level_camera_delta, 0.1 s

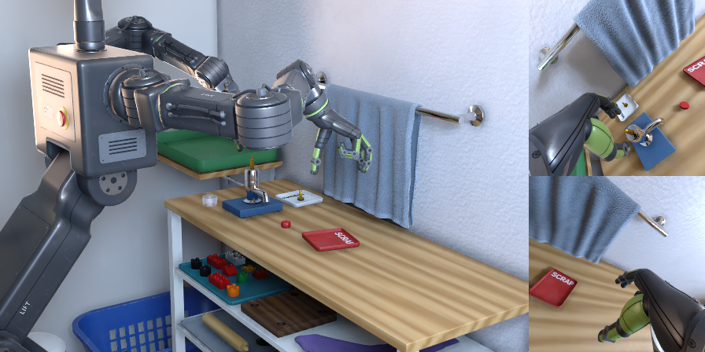R 159 456 1654, -1 100 1, 97 1 26, 92, tips 15 -7 124, 24 101 125, 6 101 125, -10 40 66, -21 39 60. L -32 502 2036, 0 100 1, -91 0 -41, 54, tips 15 -12 124, 24 -81 126, 7 -81 125, -10 -40 66, -22 -39 59. Base. Camera 681, 0 28 96, 100 0 0

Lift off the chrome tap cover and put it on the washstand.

R500500500t500500500i500500500m500500500r500500500l501500500 L500507501500500500501t500500500i500500500m500500500r500500500l500500500 B500500500
